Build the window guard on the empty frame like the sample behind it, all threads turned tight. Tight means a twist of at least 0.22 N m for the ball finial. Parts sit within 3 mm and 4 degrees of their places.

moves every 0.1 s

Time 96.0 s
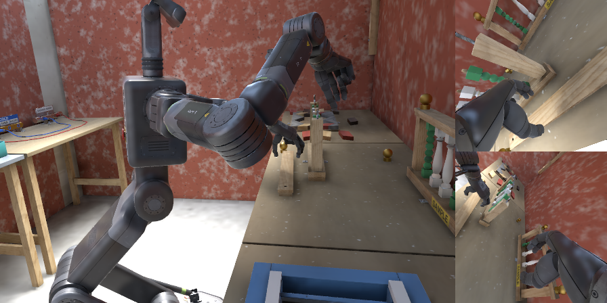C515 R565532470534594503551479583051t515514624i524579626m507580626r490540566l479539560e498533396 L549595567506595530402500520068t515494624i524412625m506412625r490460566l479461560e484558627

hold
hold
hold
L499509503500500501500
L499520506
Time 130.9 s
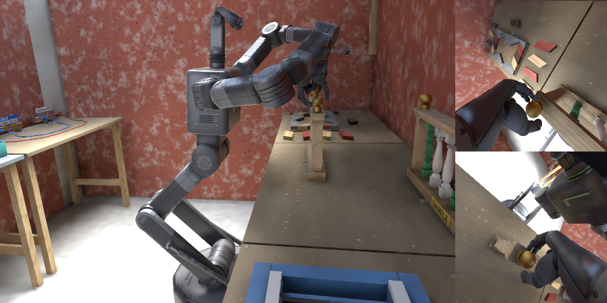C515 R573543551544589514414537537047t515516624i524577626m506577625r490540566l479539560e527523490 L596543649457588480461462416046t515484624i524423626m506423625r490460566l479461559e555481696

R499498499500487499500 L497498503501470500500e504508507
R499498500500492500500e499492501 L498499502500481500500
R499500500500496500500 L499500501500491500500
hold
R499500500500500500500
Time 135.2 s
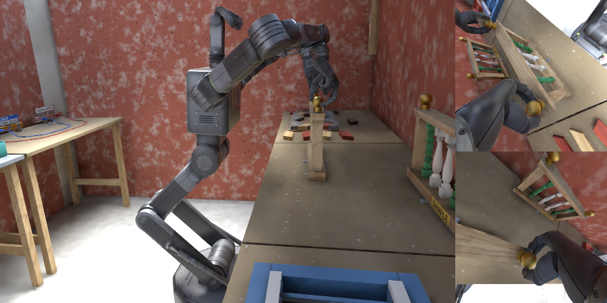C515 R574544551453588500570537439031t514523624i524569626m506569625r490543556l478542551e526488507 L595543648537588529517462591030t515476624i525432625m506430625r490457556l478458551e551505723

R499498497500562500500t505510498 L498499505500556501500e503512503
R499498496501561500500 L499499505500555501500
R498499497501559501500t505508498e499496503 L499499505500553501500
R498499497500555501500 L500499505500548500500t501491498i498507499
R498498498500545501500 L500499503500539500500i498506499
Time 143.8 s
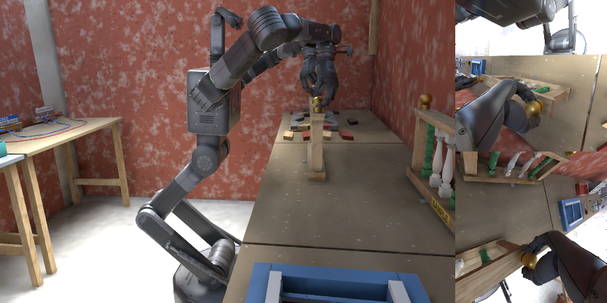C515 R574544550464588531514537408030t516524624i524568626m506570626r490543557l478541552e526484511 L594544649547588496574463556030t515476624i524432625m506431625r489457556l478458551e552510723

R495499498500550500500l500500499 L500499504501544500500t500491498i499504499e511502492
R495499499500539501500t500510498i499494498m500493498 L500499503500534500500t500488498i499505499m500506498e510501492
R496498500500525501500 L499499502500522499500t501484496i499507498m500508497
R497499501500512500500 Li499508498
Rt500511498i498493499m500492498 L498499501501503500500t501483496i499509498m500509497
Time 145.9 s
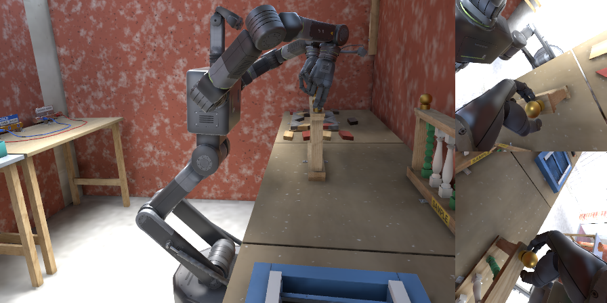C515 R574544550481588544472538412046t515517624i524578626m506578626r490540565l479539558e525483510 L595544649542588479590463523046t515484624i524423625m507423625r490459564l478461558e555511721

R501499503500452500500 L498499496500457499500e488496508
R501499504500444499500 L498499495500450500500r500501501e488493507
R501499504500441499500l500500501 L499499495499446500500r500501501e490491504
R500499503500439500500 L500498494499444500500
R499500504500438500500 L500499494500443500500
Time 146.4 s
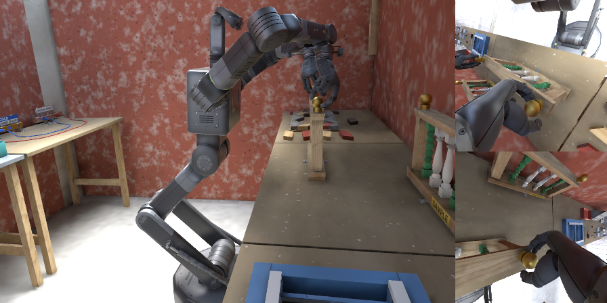C515 R575544551455588515547538420046t515517624i524578626m506578626r490540566l478539559e526485510 L595544649545588514549462579046t515484624i524423625m507423625r490460566l478461560e551507723

R498500504500439500500e494507485 L501499494500444500500
R497499503500439500500e491508482 L502499496500443500500
R495499503500439500500 L503498497500443500500
R494499503501439500500e489516476 L503499498500443500500e505477481
R494499502501440500500e488518475 L504498498500444499500
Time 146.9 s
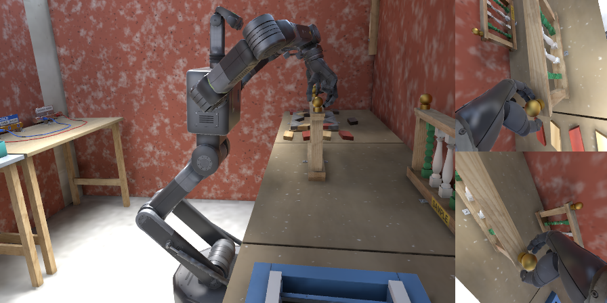C515 R574544552469588464592538514046t515517624i524578626m506578626r490540566l478539560e522491500 L595544648508588547453462580046t515484624i524423625m507423625r490460566l478461560e552498717

R494500501501440500500e488520475 L503498499500444499500
R494499500500440500500e490524476 L503498500500444500500
R494500498500440500500e490525478 L503499502500444500500
R494500498500439500500e492525481 L503499503500444500500
R495499497500439500500e495524485 L502499503500444499500
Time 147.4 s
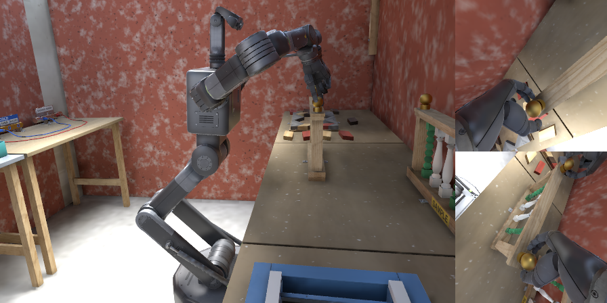C515 R573544552511588454542538583046t515517624i524578626m506578626r490540566l478539560e516502489 L596544648469588536409462514046t515484624i524423625m507423625r490460566l478461560e555488705

R495499497500439500500e499523489 L501499504500443499500
R496499495500439500500e504522494 L500499505500444500500
R497499495500439500500e506518497 L500499505500444500500
R499499495500440500500e513514504 L499500505500445500500
R500499496500443500500e514510506 L498499505500449500500
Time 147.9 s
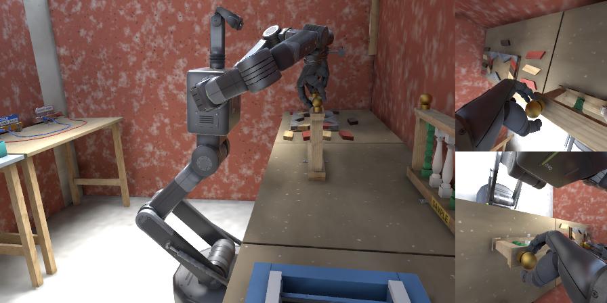C515 R573544551547588493440537571046t515517624i524578626m506578626r490540566l478539560e518512486 L596544648454588489445462425046t515484624i524423625m507423625r490460566l478461560e557484698

R500499497500448500500e516507509 L497498504500454500500
R499499498500460500500 L497499503501466500500
R500499499499473500500 L498499502501477500500
R500499499499486500500 L498499501500488500500
hold
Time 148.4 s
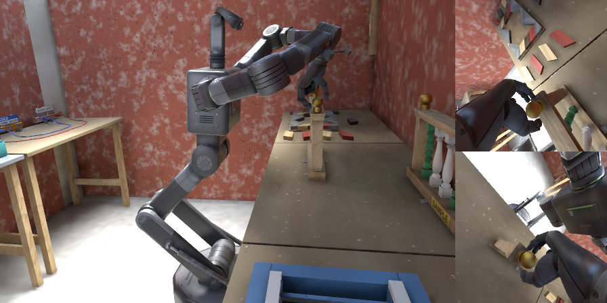C515 R573544551541588522410537522046t515517624i524578626m506578626r490540566l478539560e524515490 L596544649466588467493463408046t515484624i524423625m507423625r490460566l478461560e556484698

R499499500500499499500
L499499500500500500500
hold
Rt500505500i500494500m500494500 Lt500495500i500505500m500505500
hold
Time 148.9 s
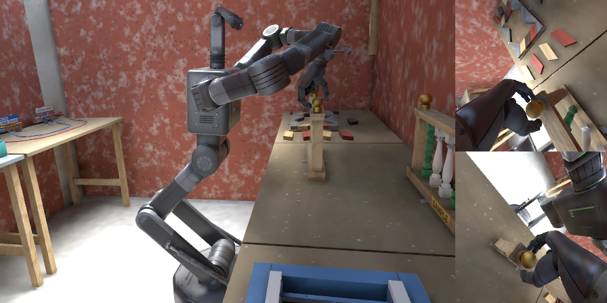C515 R573544551542588522410538521046t515517624i524577626m506577626r490540566l478539560e524515490 L596544649467588467493462408045t515483624i524423625m507423625r490460566l478461560e556484698

Ri500494500m500494500 Lt500495500i500505500m500505500
Rt500504500i500495500m500495500 Lt500496500i500504500m500505500
Rm500497500 Li500501500m500501500
Rt500503499i500497499m500497499 Lt501483496i499506499m499506498r500500498l500500498
Rt501515496i499491498m500492497r500500498l501501498 Lt503469490i498513496m499512495r500500497l501500497
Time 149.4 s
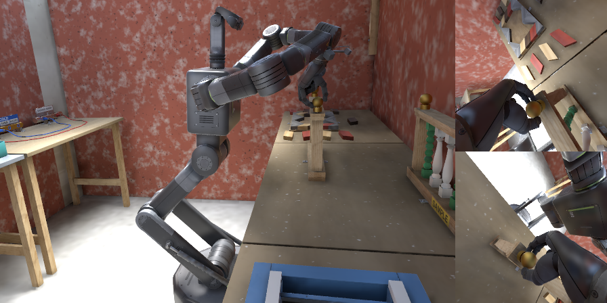C515 R573544551542588522410538521032t515522624i524570626m506570626r490540566l478539560e524515490 L596544649466588467493462408032t515478624i524431625m506431625r490460566l478461559e556484698

Rt502526492i498486496m499487495r500500497 Lt503466487i498515495m499514494
R498499501500505500500t502524493i498487496r500500497l501500497 L499500501500504500500t503467488i498515496m500515495r500500497l501499497
R498499502500516500500t502522494r500500497l501500497 L500499501500513500500t503469489i498514496m500514495r500500497
R498498503500529500500t502520495i499489498m500490497r500500497e490495494 L501499500500525500500t502472491i499513497m500513496l501499498
R498498505500543500500t502518495i499491498m500491497r500500497l500500498 L501500499500537499500t501477493i499510498m500510497r500499497l500500498
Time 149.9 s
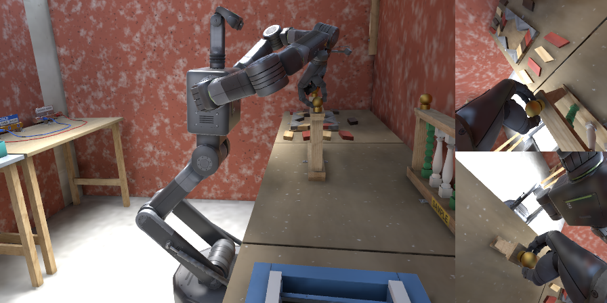C515 R573544550545588513416537539029t515524624i524568625m506568625r490540562l479540555e522514488 L596544648461588473477462410029t515476624i523432625m506432624r490460561l479460555e557484698

R498498506500552500500t502515496i499492498m500492497r500500497l500500498 L501500498500546499500t501481495i499508498m500508498l500500498e500501501
R499499506500558500500t501512497i499493498m500494498l500500498e486487495 L500500497500552500500t500486497i499505499m500505499r500499497l500500498
R500499506500559500500t501510498i499495499m500495499r500501497l500501498e488483498 L499500497500554500500t500489498i499504499m500504499l500499498
R501498506500560500500t501509498i499496499m500496499l500501498e492481502 L498500496500556500500t500491498i500503499m500503499r500499498
R502498506501561500500e496479506 L497500496500556499500t500492498l500499499
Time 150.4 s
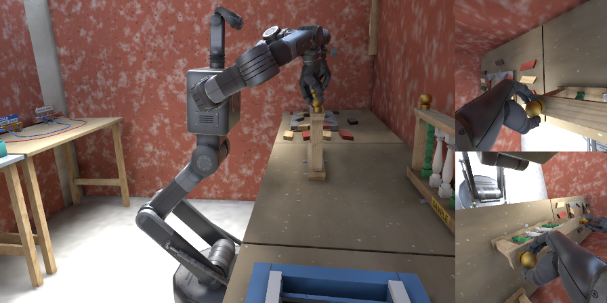C515 R573544551536588469486538591030t515523624i524568625m506568625r490541558l479540552e516507487 L596544648454588513416462461030t515477624i524431625m506431625r490459557l478459552e557486701

R503499505501561500500r499501499l500501499e500476511 L497500497499555500500t500489498i500504499m500504499r500499499l500499499
R503498504500561499500t502511498 L496500497499555500500t500484496i499507499m500507498r500499499
R504499504500561500500t502513498i499495499r500501499l500501499 L495500498500555500500t501480495i499509498m500509497
R504498503500561500500m500495498r500502499 L494500499500556500500e491517524
R504498501500562500500e511475526 L494500500500556500500e490518524
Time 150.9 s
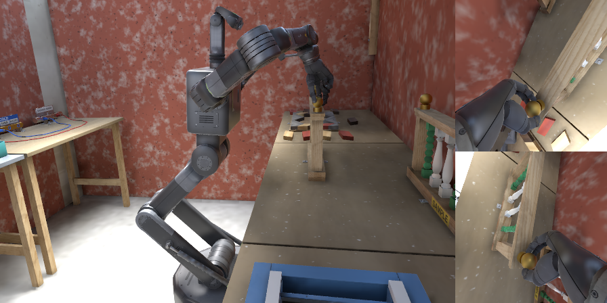C515 R574544551490588454573538558030t514522624i523567625m506567625r490542556l478542551e518496494 L595544648485588545420462547029t515476624i524432625m506432625r490458556l478458551e554493711

R504498500499562500500t504512498i500497499m500496499e511476527 L494499501499556500500t501481495e491520524
R504498499499562500500t504510498m500497499e512479527 L494499502499555500500t501482496e492523522
R503498499499561500500t504509498i500497499e511484525 L494500502500556500500t501483496i499507499m501508498e493522520
R502498498500561500500t504508499i499498500m500498499 L494500503500555500500e495521515
R501498497500562500500t504509498m500497499l500500501 L495500504500556501500t500485497m500507498e497520512
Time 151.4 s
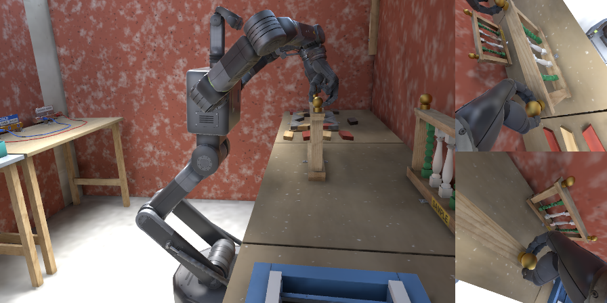C515 R574544551457588481589538473031t514522624i524567625m506568625r490543556l478542551e524487506 L595544648526588540485463592029t515476624i524432625m506432625r490458556l478458551e551503721

R500499496499561500500t503511498i499497500m500495499 L495500505500555501500t500487497i499506498m500506498e499517508
R498499495499560501500 L496500505501555500500t500489498i499505499m500505499e503515504
R497499495500562501500m500493498l501500500 L497500506501556500500t501491498i499503499m500504499e505511501
R495499496500560501500t501509498i500497499m500494498 L498500506501554500500e508507497
R494499497500557501500t500507499m500494498 L499500505501551500500t501492498e510504494
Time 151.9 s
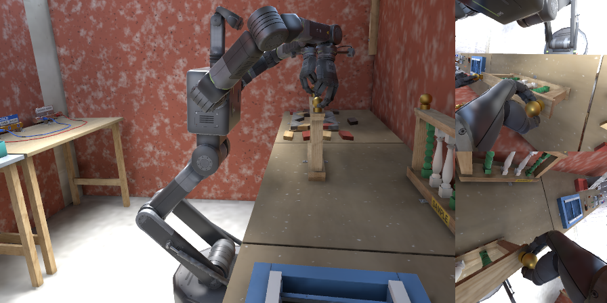C515 R575544550466588532510537408030t517524624i523567626m506570626r490543556l478542551e526484511 L594544648547588498572463558030t514477624i523432625m506431625r490458556l478458551e552510723

R494499498500550501500t500506499i500497499m500495499 L499499504501544500500t502490498m501505498e511502492
R495499499500539501500t499507499i499496499m500493498 L500499504500534500500t502487497i499505499m501507498
R496499501500525500500t499508498m500492498 L499499503500522500500t502484497i499507499m500507498
R497499502501513500500t499509498 L499499502500511500500t502483496m500508497
R497499502
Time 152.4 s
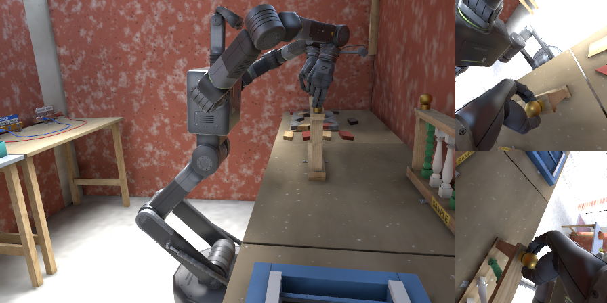C515 R574544550490588546456537418030t516524624i523568625m506570626r490543556l478542551e523483509 L595544649540588474592463515030t515477624i523433625m506432625r490458556l478458551e556511721

Ri500495499 L499499501501500500500t501486497i500505499m500506498
Lt501487498i500504499
Rt499507498i499496499m500494498 Lt501490498i500503499m500504499
Rt500503500i499499500m500498500 Lt500496500i500501500m500502500
Rt500499500i499501500m500501500 Lt500501500i499500500m500499500
Rt500499500i500502500m500501500 Li499499500
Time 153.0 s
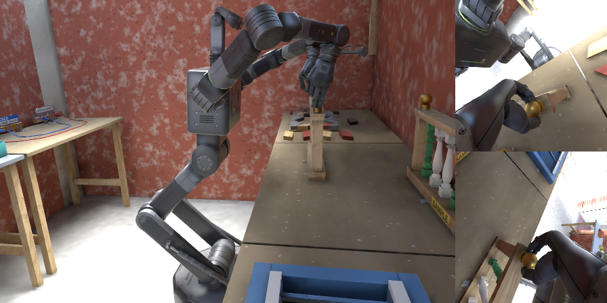C515 R574544550490588546456538419032t517523624i524569626m506571626r490543556l478542551e523483509 L594544649540588475592463514033t515479625i523432626m506431625r490458556l478458551e556511720

Rt499498500i500502500m500502500 L499499501t500501500i500498500m500498500
Rt499498500i500502500m500502500 Lt500502500i500497500m500498500
Rt500495500i500505500m500505500r500499501l500500501 Lt500505500i500494500m500495500r500500501l500500501
R499499500t499495500i500508499m500505499r500498503l500498503 Lt500505500i500493500m500494500r500500503l501502503
Rt499496500r500497505l500499503 Lr500501503l500501503
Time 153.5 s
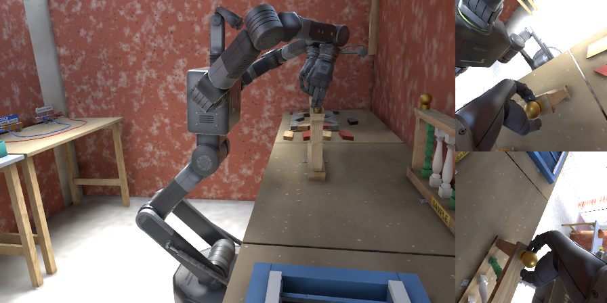C515 R574544551490588546456538419044t516518624i524577625m506577625r490542558l478541553e523483509 L595544649540588475592463514044t514484625i523424626m506424625r490458558l478459553e556511720

Ri500503500m500501500r500498506l501498505 Lt501501500r500502507l501502505
Ri500499500r500500504l500500503 Ll500501503
Rr500500504l500500503 Lr500500504l500500503
R499499499500499500500i500499500r500500502l500500502 L498499499500499500500r500500502l500500502
R500499500500489500500r500500502 L498499499500491500500r500500502l501501502
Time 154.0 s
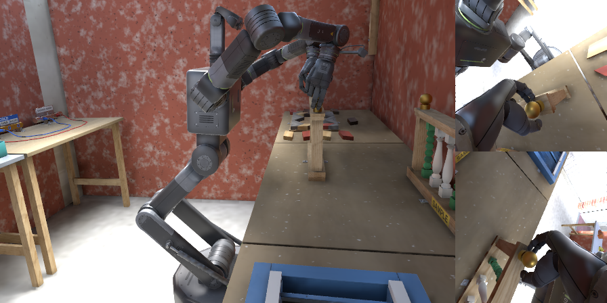C515 R574544551489588546457538418046t515517624i524577625m506578626r490540565l478540558e523483509 L594544649540588475592463515046t515484625i523423626m506423625r490459565l478461558e556511720

R501499500500477500500e504499506 L498499498500481500500l501500501
R502500501500462500500r500500501l501500501 L498499497500468500500l500500501
R502499502500452499500 L498499496500457500500l500500501e489495507
R501499504500444499500 L498499495500450500500e488491506
R501499504500440499500l500499501 L499498494500446499500
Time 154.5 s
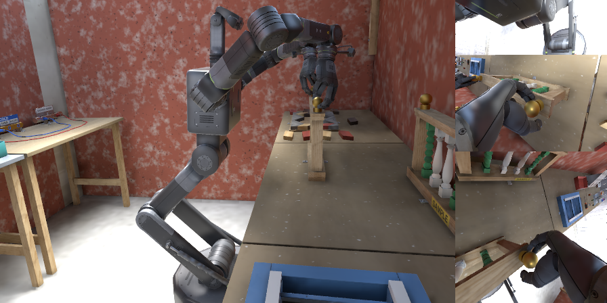C515 R574544551463588530517538409046t515517624i524577625m506578626r490540566l479540559e526484511 L595544649547588502568463563046t515484625i523423626m506423625r490460566l479461559e552509723

R500500504500438500500e499504495 L499499494500444500500
R499499504500438500500e496504491 L501499494500443500500
R498499504500438500500e493506486 L502499495500444500500
R497499504500439499500e492510481 L502498496500444500500
R496500503500438500500e491513478 L502499497499443500500
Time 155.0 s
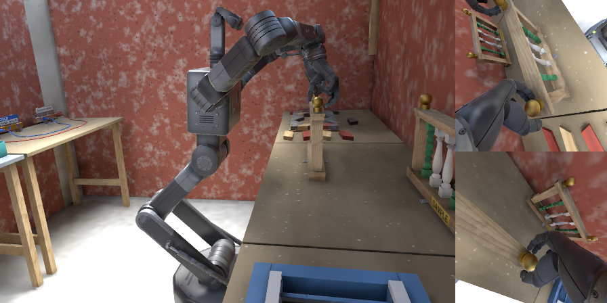C515 R574544552459588476591537483046t515517624i524577625m506578626r490540566l479539560e524487505 L595545648520588543476462589046t515484625i523423626m506423625r490460566l479461559e551502720

R495499503500438500500e489516474 L503498497500443499500
R494499502501439500500e488519474 L504499498500444499500
R493499501501439500500e488522474 L504499500500444500500
R493499499500439500500e489525475 L503499501500443500500
R494499499500438500500e490526477 L503498502500443500500
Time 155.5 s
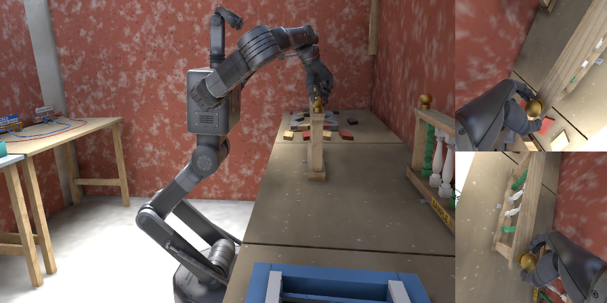C515 R573544552502588453558538572046t515517624i524577625m506578626r490540566l479539560e518497493 L595544648476588541412462529046t515484625i523423626m506423625r490460566l479461559e554491710

R494500498500437500500e492527480 L502499503500443500500
R495499497500437500500e494524484 L502499504500443500500
R495499496500438500500e498522489 L501499504500444499500
R496499496500438500500e504521494 L501499504500444499500
R497500495500438500500e509519499 L500499505500444500500
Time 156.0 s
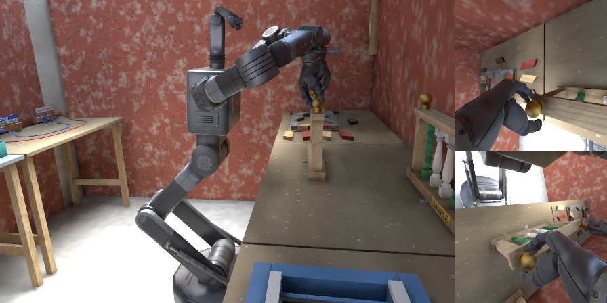C515 R573544551543588480462537585046t515517624i524577625m506578626r490540566l479539560e516509486 L596544648453588501428462442046t515484625i523423626m506423625r490460566l479461559e556485700

R499499495500438500500e512514503 L499499505500444500500
R500500496500442500500e516509508 L497499505500449500500
R500499497500447500500 L497498504500454500500
R500499498499459500500 L497499503500466500500
R500499498499471500500 L498500502501476500500
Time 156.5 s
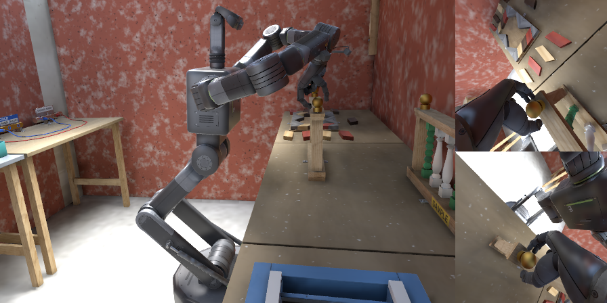C515 R573544551542588520411537525046t515517624i524577625m506578626r490540566l479539560e523515489 L595544649465588468488462408046t515484625i523423626m506423625r490460566l479461559e556484699

R500499500500485500500 L498499501501488500500
R499499500 L499499500500495500500
hold
L499499500
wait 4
L499499499
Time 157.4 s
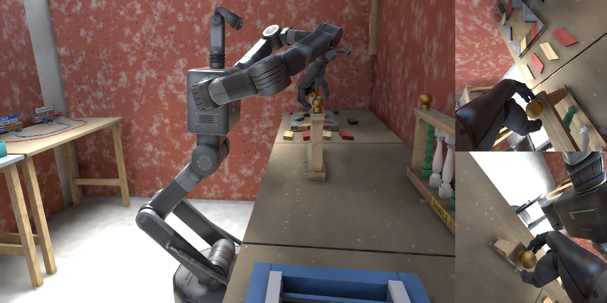C515 R573544551540588524409537518046t515517624i524577625m506578626r490540566l479539560e524515490 L596544649468588466496462407046t515484625i523423626m506423625r490460566l479461559e556484699

hold
hold
hold
Rt500505500i500495500m500495500 Lt500494500i500505500m500505500
hold
Ri500495500m500494500 Lt500494500i500505500m500505500
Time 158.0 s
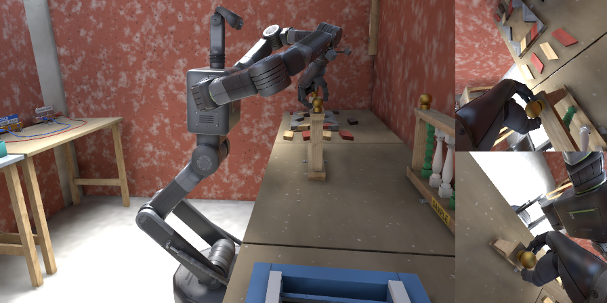C515 R573544551540588524409537518037t516521624i524573625m506573626r490540566l479539560e524515490 L596544649468588466496462407037t515480625i523427626m506427625r490460566l479461559e556484699

Rt499504500i500496500m500495500 Lt500495500i500505500m500505500
Ri500496500 Lt500491498i500504499m500504499r500500499l500500499
Rt500501500i500499500m500499500 Lt502477493i499510497m500509496r500500497l500500498
Rt501512498i499495499m500494498r500500499l500500499 Lt501479494i499508498l501500497
Rt502525493i498489497m499488495r500500497l501500497 Lt501479494i499508498r500500497
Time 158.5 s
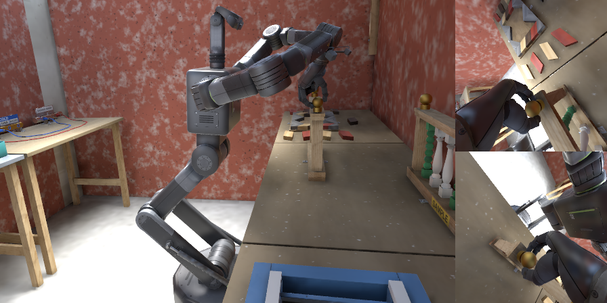C515 R573544551540588524409537518031t515523624i524570625m506569625r490540565l478539559e524515490 L596544648468588466496462407030t516476624i523431625m506431625r490460563l479461557e556484699

R499499501499505500500t503530490i498486496m499485494 L499498502500505500500t501478494i499509498m500509497r500500497l501499497
R498499502499515500500t502525492i499488497m500488495r500500497l501501497 L500498501500514500500
R497498503500529499500i499487497m500487496r500500497l501501497e489495493 L500499500500525500500r500500497l500500498e501500497
R497498504500543499500t503523493i499488497m500488496 L501499499500537500500t501480494i499508498l500500498
R497499505500552500500t502519495i498491498m499490497r500500497l500500498e483490491 L501498498500546500500i499507498m500508497r499500497l500500498
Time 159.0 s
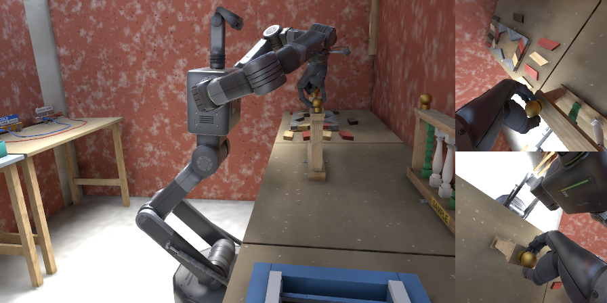C515 R573544551547588502426538556029t514524624i524568625m506568625r490540561l479540555e521514488 L596544648456588481460462417030t516476624i523431625m506431625r491460559l479460553e557484698

R498499506500558500500t502515497i498493499m500492498l500500498e485487494 L501499497500552500500t501481495l500499498
R499498506500559500500t502512497i499495499m500494498r500501497l500500498e487484497 L500499497500554499500t501482495r500499498
R501498506501560500500t502509498i499497499m500496499l500501498e492484501 L499499496500555499500l500499499
R502499506501561500500t503507499i500499500m500497500e496481505 L498498496500555499500r500499499l500499499
R503498505500561499500t503506499m500498500r499502499e500477510 L498498496499555500500t500481494r500499499
